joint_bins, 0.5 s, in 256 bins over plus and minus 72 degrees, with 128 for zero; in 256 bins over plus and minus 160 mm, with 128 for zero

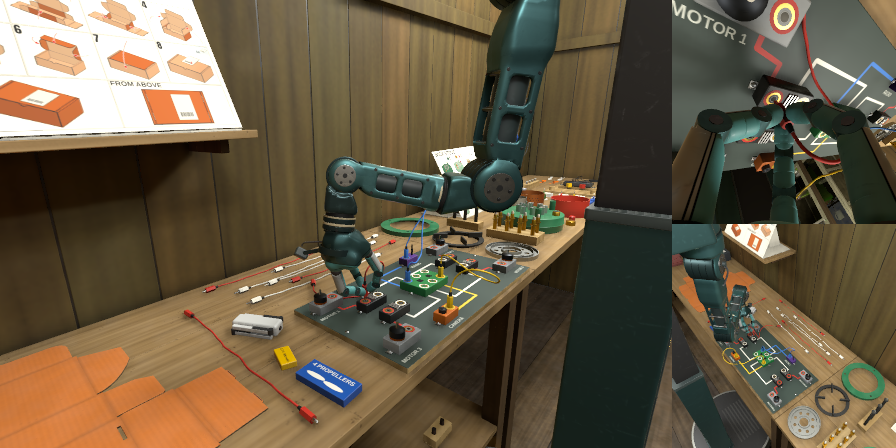R joints -45 0 103 8 -95 136, 289 161 66, 0 -48 -88, 0 -88 48, 5, tips 0 -10 150, 10 6 151, -10 6 151. Torso joints 765. Base. Camera -172 689 396, 69 -68 -27, -71 -71 -3

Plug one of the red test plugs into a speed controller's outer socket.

128 128 125 128 130 128 58 128 128 128 128 128 128 128 128 128 128 128 128 128
